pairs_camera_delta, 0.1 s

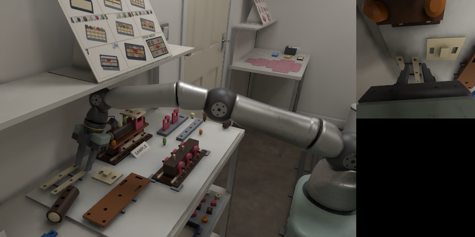R -305 149 915, -31 93 17, 87 35 -34, 33. Base. Camera 591, 4 -90 -43

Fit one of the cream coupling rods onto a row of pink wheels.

position x=-1 y=+5 z=+2
